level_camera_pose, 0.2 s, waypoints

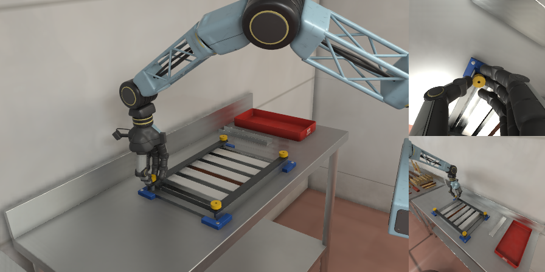R -197 599 1087, 1 100 3, 28 -4 96, 24, tips 0 -20 175, 30 15 176, 0 27 179, -30 14 176. Camera 665, -2 40 92, 100 5 0
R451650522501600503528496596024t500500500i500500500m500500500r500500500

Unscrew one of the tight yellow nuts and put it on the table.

R451650522500600503486497599009t500510496i500501500m500487497
